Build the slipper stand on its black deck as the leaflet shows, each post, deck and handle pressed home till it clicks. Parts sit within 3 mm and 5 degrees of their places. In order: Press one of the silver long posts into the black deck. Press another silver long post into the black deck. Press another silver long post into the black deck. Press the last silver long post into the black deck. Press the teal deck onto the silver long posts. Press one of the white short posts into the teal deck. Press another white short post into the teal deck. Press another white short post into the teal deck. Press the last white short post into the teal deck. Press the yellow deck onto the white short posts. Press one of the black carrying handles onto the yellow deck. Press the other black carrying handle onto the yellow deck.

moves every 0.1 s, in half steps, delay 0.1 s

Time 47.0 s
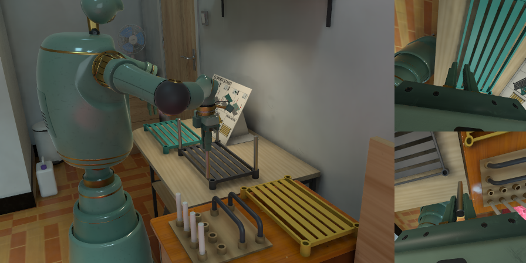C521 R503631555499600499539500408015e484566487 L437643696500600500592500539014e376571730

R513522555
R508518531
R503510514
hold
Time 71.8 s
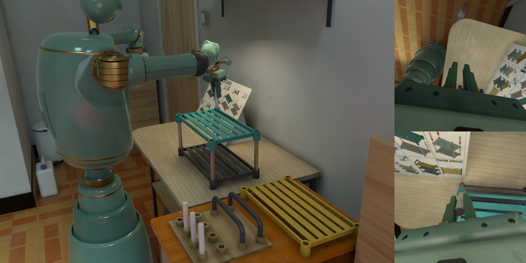C521 R517616668513598512565501424015e497563590 L421604720501600500592499539013e349557726

R500500500500500500500
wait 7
R500500500500500500523
hold
hold
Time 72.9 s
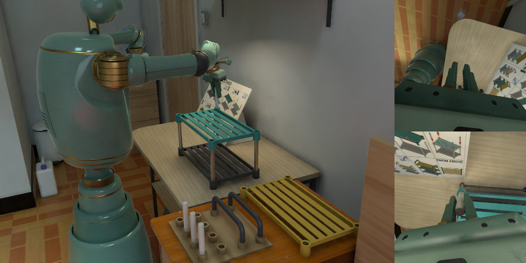C521 R517616668512598513565502424032e497563590 L421604720501600500592499539013e349557726

R499498498
R499494498
R499478498499500498500
R498460501
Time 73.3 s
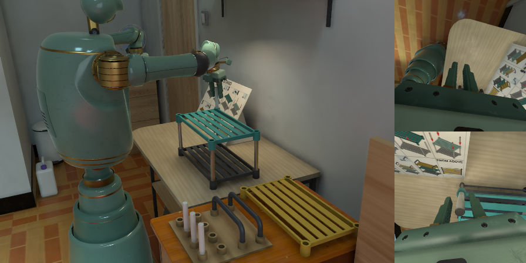C521 R517616668512598512565501424038e497562590 L421604720501600500592499539013e349557726

R498440501
R500426494
R506428467
R510440438499502503500
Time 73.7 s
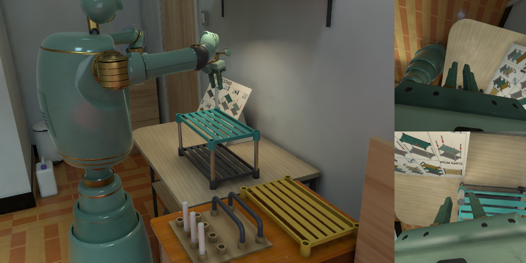C521 R517604667513598512565501424038e497556590 L421604720501600500592499539013e349557726

R514462411499504503500
R515486395497506503500
R512502390497506503500
R508510389497504503500
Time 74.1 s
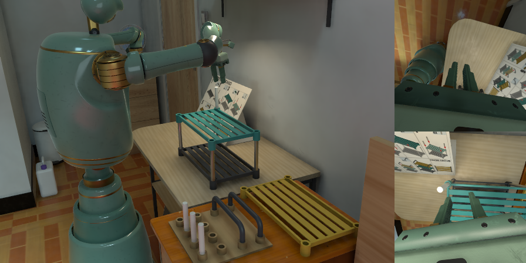C521 R520595650513598511563501422038e506551572 L421604720501600500592499539013e349557726

R505516386496504506500
R503522387496506506500
R499524389495506504500
R495526390495506504500
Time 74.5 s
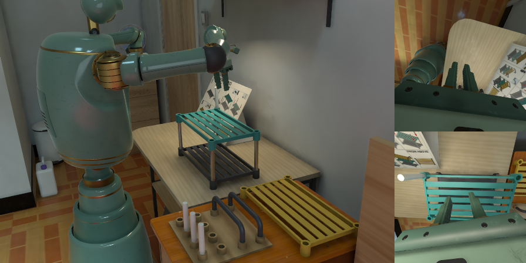C521 R521598627511599510560501420038e510552550 L421604720501600500592499539013e349557726

R493526389498506505500
R491528390498506505500
R489530390495506504500
R485530392495506504500
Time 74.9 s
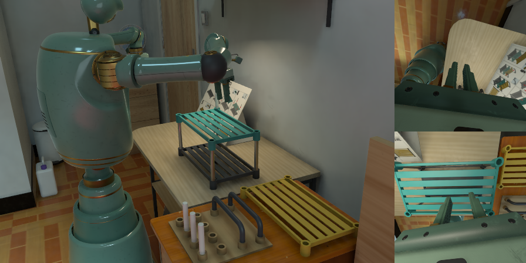C521 R520604603510599508557501418038e508555527 L421604720501600500592499539013e349557726

R483530393497506503500
R481532391498506505500
R479534392496506506500
R477534393495506504500
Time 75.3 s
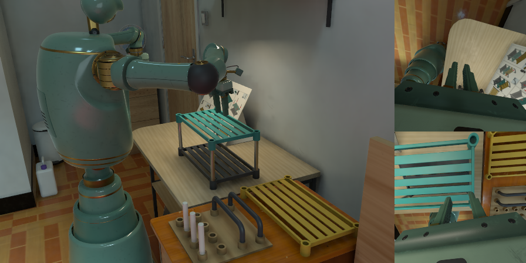C521 R517610580508599506553501415038e500558506 L421604720501600500592499539013e349557726

R475532394497506503500
R473532394498506505500
R471534395498506505500
R468534398497506503500
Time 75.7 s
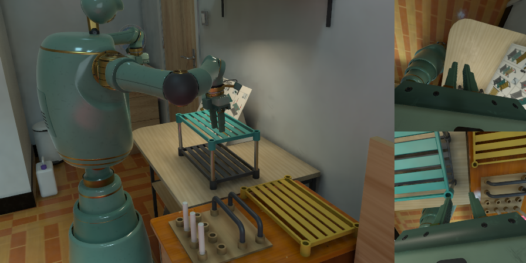C521 R512617557506600504549501413038e485560487 L421604720501600500592499539013e349557726

R467534399497506503500
R465534400497506503500
R461534401497504503500
R461534401497504503500
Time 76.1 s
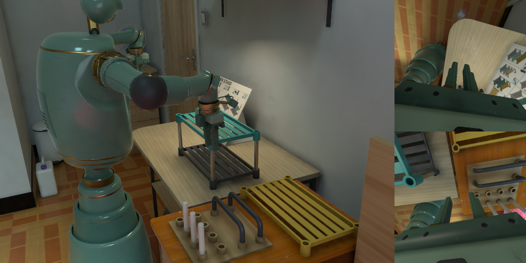C521 R506625536503600502545501411038e465557474 L421604720501600500592499539013e349557726

R457534403499506503500e405486473
R455536402499506503500e406490479
R452536405499504503500e413488487
R452536411497504503500e424490493
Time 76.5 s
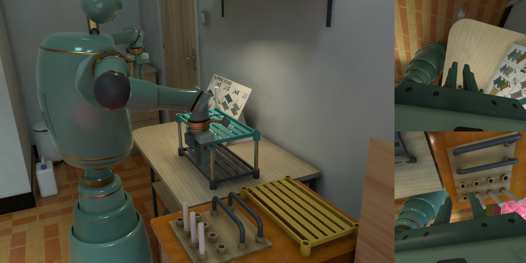C521 R497632514502600502542501409038e445554468 L421604720501600500592499539013e349557726

R456536421e435496498
R462532436498502501500e449500501
R472524455498502501500e466500501
R480518471
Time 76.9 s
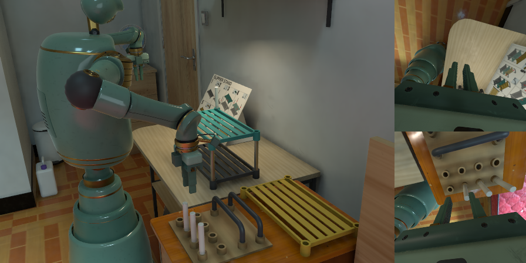C521 R488640498500600500540500408038e430553467 L421604720501600500592499539013e349557726

R490510487
hold
hold
hold
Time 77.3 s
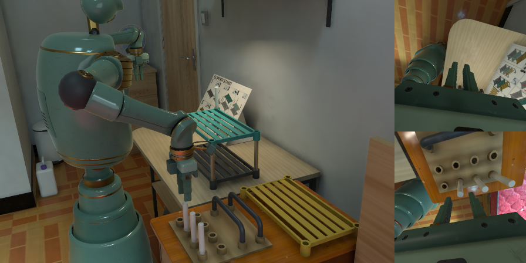C521 R485643494500600500540500408038e427553467 L421604720501600500592499539013e349557726

hold
R500524500
R499550498
R499564498e530526499
R499564498e528530500
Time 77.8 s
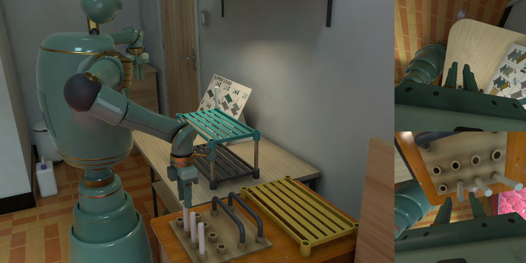C521 R485650493500600500540500408038e430554467 L421604720501600500592499539013e349557726

R497552499500500500500
R498536501
R498518501
hold
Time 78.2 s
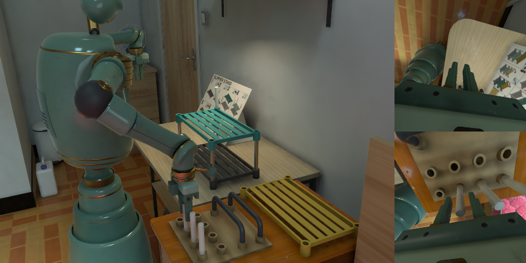C521 R485660494500600500539500408038e436559467 L421604720501600500592499539013e349557726

R500498500
hold
hold
hold
R500500500500500500462
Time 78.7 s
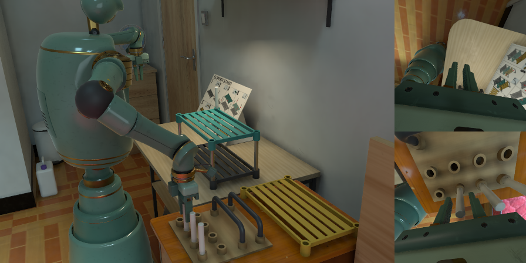C521 R485660493500600500539500408038e436559467 L421604720501600500592499539013e349557726

hold
hold
hold
R500490500
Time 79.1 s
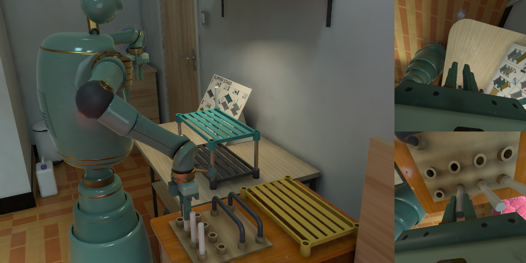C521 R485660494500600500539500408015e437559467 L421604720501600500592499539013e349557726

R500476500
R498460501e474490500
R500446500e465484499
R503430503e470478501
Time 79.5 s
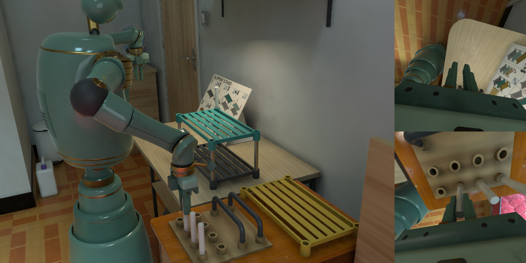C521 R485654494500600500539500408015e433557467 L421604720501600500592499539013e349557726

R506416510e477472503
R515410522501502502500e490470502
R523408536e507474502
R531416552e530480501
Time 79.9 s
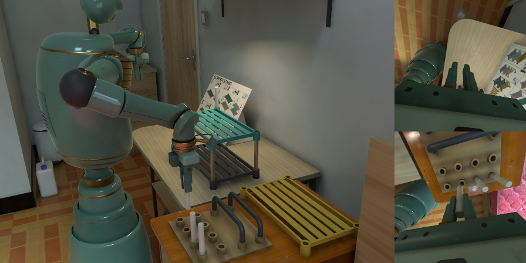C521 R487636497500600500539500408015e428552467 L421604720501600500592499539013e349557726

R537422567e550486502
R539432577e563492501
R540442585e577500504
R539450592
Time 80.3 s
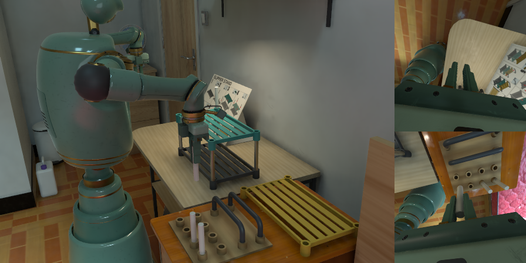C521 R495620511499600499539500408015e437548468 L421604720501600500592499539013e349557726

R536458596
R531464600
R528468603
R521474603
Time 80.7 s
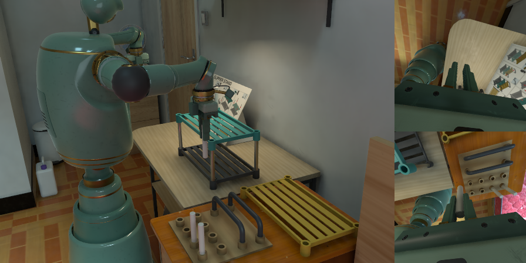C521 R502611532499600499539500408015e458551472 L421604720501600500592499539013e349557726

R518476607
R513480609
R509482610e599534581
R504486608
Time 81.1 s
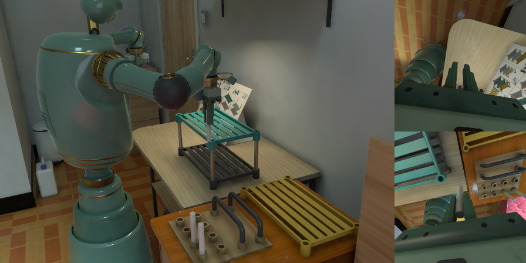C521 R505606555499600500539500408015e482561484 L421604720501600500592499539013e349557726

R500486608
R492490606
R488492606
R482494606
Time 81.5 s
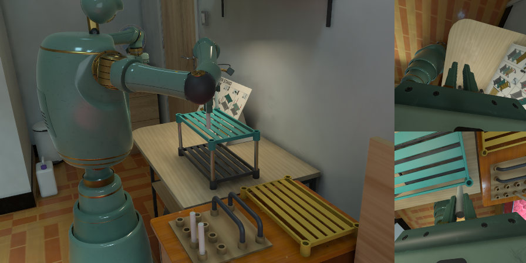C521 R504604578499600499539500408015e499564505 L421604720501600500592499539013e349557726

R477496606
R475496605502500499500e532500603
R470498604e524500609
R465500602e514498606
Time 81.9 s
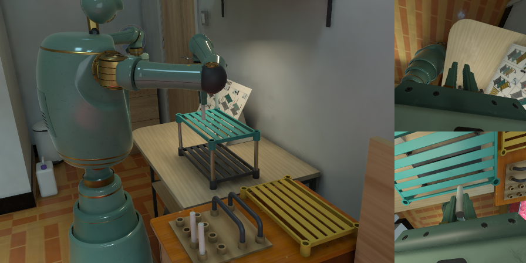C521 R499603601499600499539500408015e509563528 L421604720501600500592499539013e349557726

R460500600502500499500e507498605
R455502599e499498606
R452504596e491500602
R449506593e483500599
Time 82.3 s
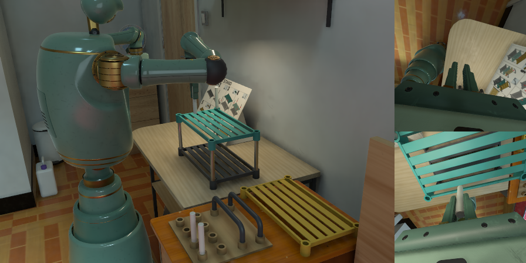C521 R490603622499600498539499408015e510562552 L421604720501600500592499539013e349557726

R444506591e476502598
R442508583e473504588
R446510571e472506576
R455512554e475508557
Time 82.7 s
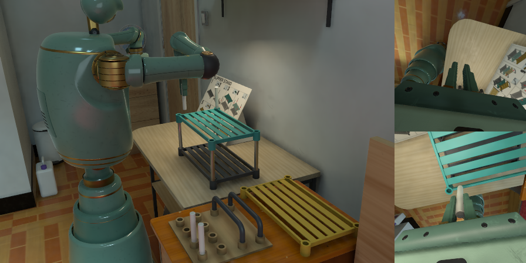C521 R478605641499600498539499408015e506561573 L421604720501600500592499539013e349557726

R469512536e481510538
R481510518
R492504507
hold
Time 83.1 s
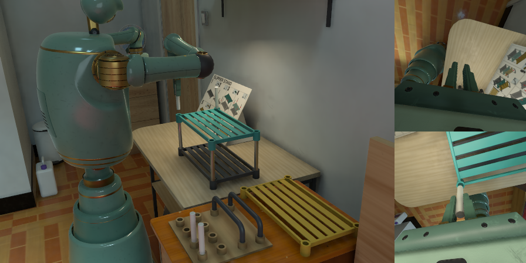C521 R472607648498600499539500408015e501563583 L421604720501600500592499539013e349557726

hold
hold
R502516495
R503530492501500502500
R502530495
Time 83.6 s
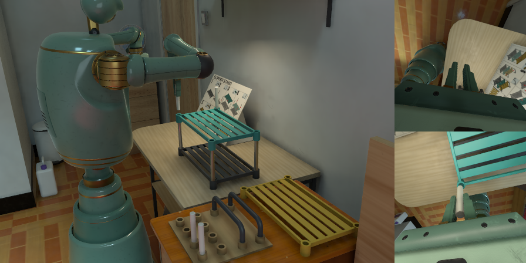C521 R472608648498600499539500408015e501564582 L421604720501600500592499539013e349557726

R499522498
R500518500
R500518500
R500516500
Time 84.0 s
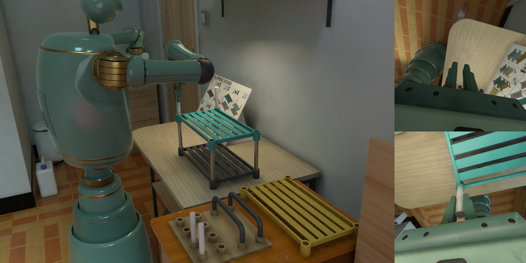C521 R473614648497600500539501408015e501568581 L421604720501600500592499539013e349557726

R499512498
R499508498
hold
R502504499
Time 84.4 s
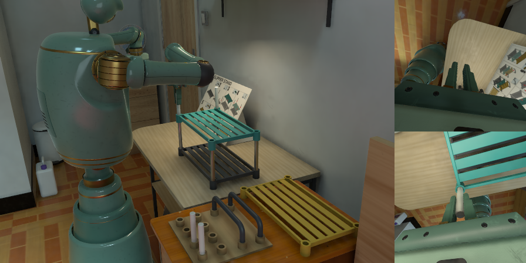C521 R472616648498600500539501408015e501570581 L421604720501600500592499539013e349557726

hold
hold
R500500500500500500500
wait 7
R500500500500500500523
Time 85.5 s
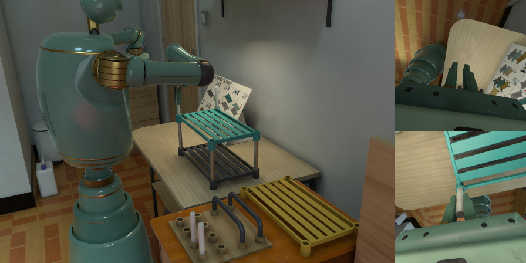C521 R472616648498600500539501408015e501570581 L421604720501600500592499539013e349557726

hold
hold
hold
R499494498
R499480498
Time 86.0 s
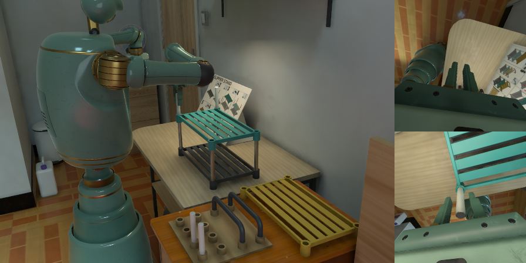C521 R473617648498600500539501408038e501570581 L421604720501600500592499539013e349557726

R502462499
R500440500
R502426495
R514426471e514448475
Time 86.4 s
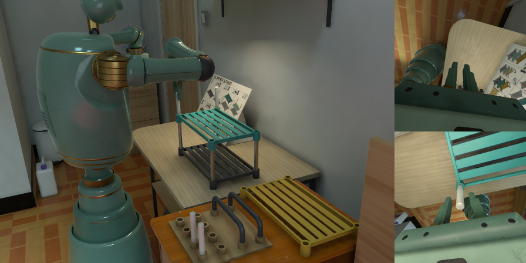C521 R473609648498600500539501408038e502563581 L421604720501600500592499539013e349557726

R529438443e524460446
R540466417e530476419
R545488403498500501500e531494404
R544502394e527510395
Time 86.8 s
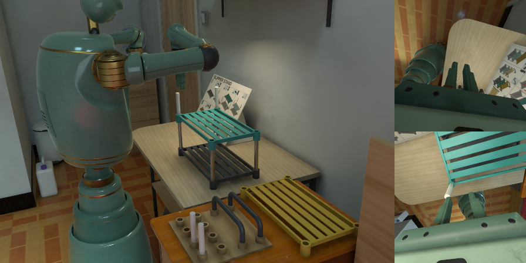C521 R478596637498600501539501408038e506554571 L421604720501600500592499539013e349557726

R539510392
R536518391
R533522392
R530524391e491528385
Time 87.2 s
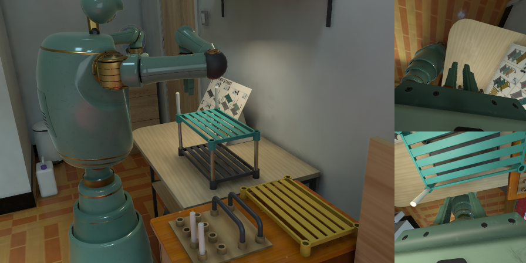C521 R487598614498600501539501408038e511557546 L421604720501600500592499539013e349557726

R528526390e480532385
R525530389
R522530388
R519532389
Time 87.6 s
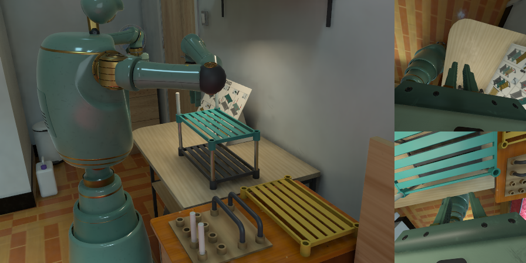C521 R494603591498600501539501408038e507563521 L421604720501600500592499539013e349557726

R516532388
R513534387
R512534388
R508532389
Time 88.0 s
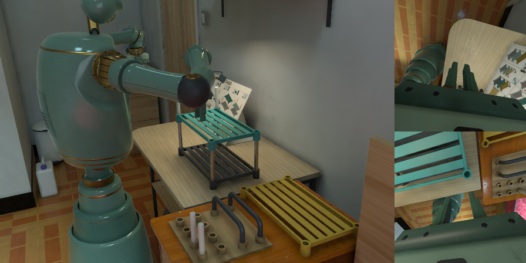C521 R498610568498600500539501408038e493564496 L421604720501600500592499539013e349557726

R506532390
R503534389
R500534390
R497534389499500498500
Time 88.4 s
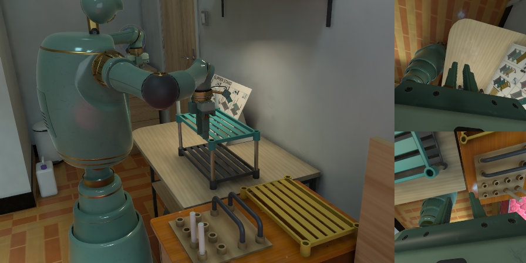C521 R499618544498600500539501408038e472557478 L421604720501600500592499539013e349557726

R495536390
R492536393
R489536390e425474484
R487536391e430482487
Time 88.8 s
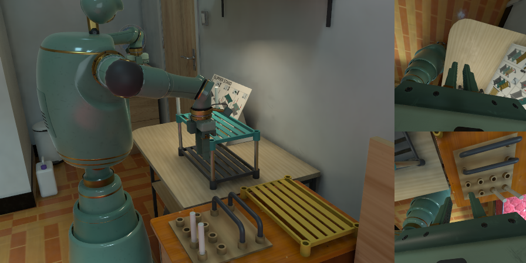C521 R499626521499600500539501408038e453547471 L421604720501600500592499539013e349557726

R483538393e441486491
R480538396e451490496
R477538399e458496497
R477536410e464502497
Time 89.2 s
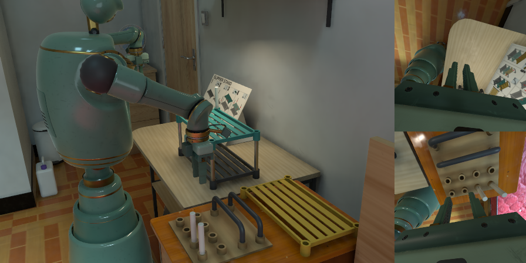C521 R496634498499600500539501408038e440544469 L421604720501600500592499539013e349557726

R479532425e473506498
R483526446
R489520468
R497510486
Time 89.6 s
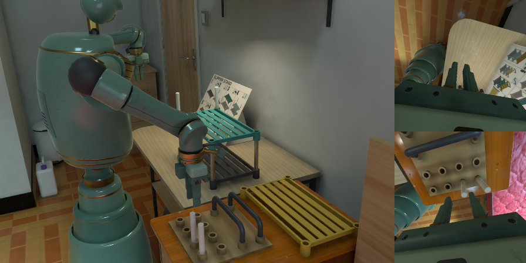C521 R492641482500600500539501408038e434545468 L421604720501600500592499539013e349557726

hold
R500498500
hold
R498504501
R498528501500498500500
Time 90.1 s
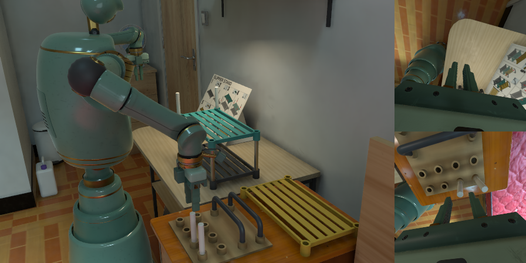C521 R491643480500600500539500408038e434545468 L421604720501600500592499539013e349557726

R497552499
R499564498
R499562498e530528499
R500550500
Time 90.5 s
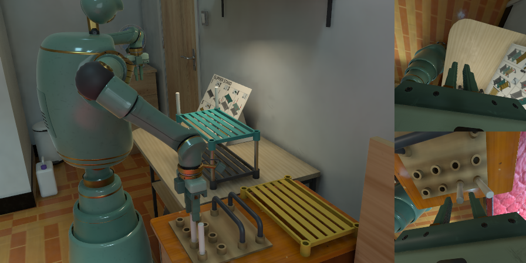C521 R491652480500600500539500408038e439548468 L421604720501600500592499539013e349557726

R500534500
R498516501
hold
hold
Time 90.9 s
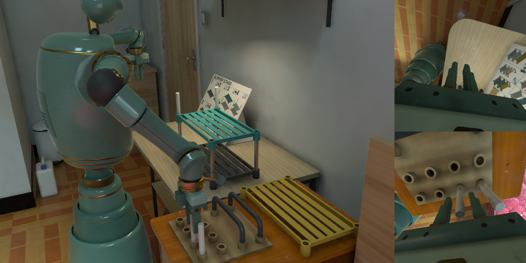C521 R491661480500600500539500408038e444552468 L421604720501600500592499539013e349557726

R499498498500500500462
hold
hold
hold
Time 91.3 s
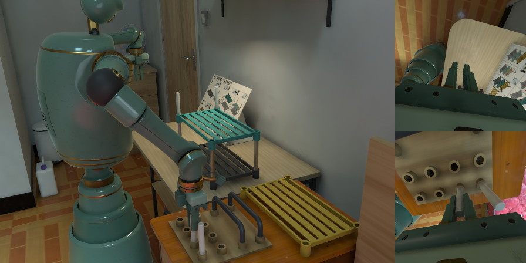C521 R491660480500600500539500408015e444552468 L421604720501600500592499539013e349557726

hold
R500490500
R500474500
R500458500
R501444502
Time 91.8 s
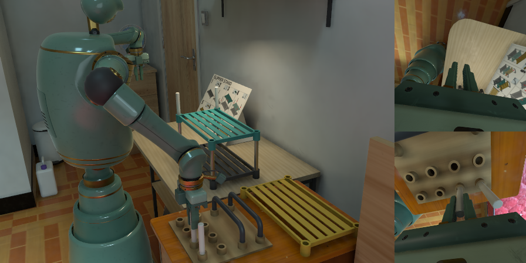C521 R491658480500600500539500408015e442551468 L421604720501600500592499539013e349557726

R511442522e478482500
R528448549e503492501
R544452573e527500502
R549456586e545504504
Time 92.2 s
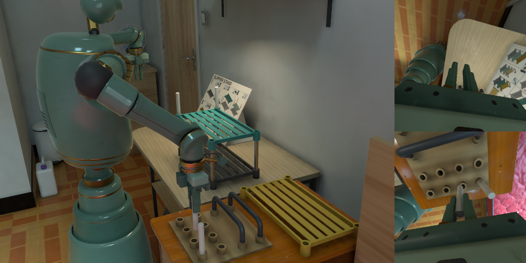C521 R494646485500600500540500408015e439547468 L420604720501600500592499539013e349557726

R551460590500500500500e554510507
R551462590e559516509
R552460589e563520512
R552460589e567524517
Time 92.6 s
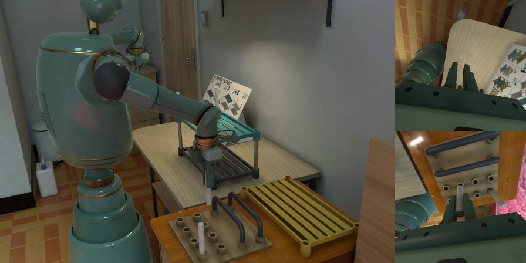C521 R504637503500600500540500408015e449549469 L421604720501600500592499539013e349557726

R551462592
R551464590
R550464588
R550464588500502500500
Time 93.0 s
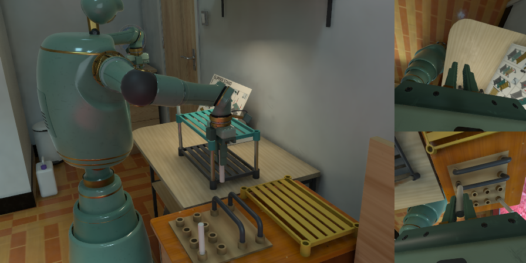C521 R515629523499600500540500408015e465555474 L421604720501600500592499539013e349557726

R551462590
R551464590
R551466590e575522565
R549466590e574508574
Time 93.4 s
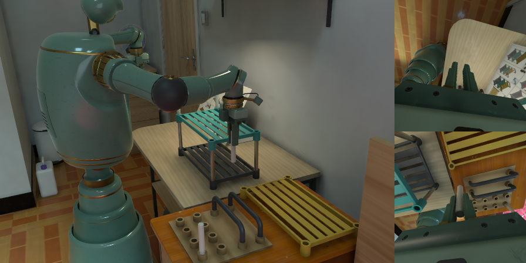C521 R526621542499600500539500408015e482562485 L421604720501600500592499539013e349557726

R551464592e570504580
R551464590
R551466590
R551468592
